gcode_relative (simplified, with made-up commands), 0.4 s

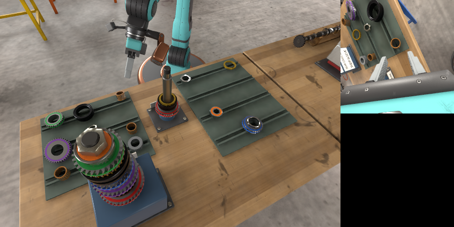R 484 -388 98, 32 -42 -85, -90 15 -41, 50. Camera 1014 -424 559, -54 21 -82, 34 94 1

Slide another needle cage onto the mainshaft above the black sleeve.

G91 G1 X4.5 Y-29.1 Z-16.1 A0.1 B-1.7 C0.3 S50.3
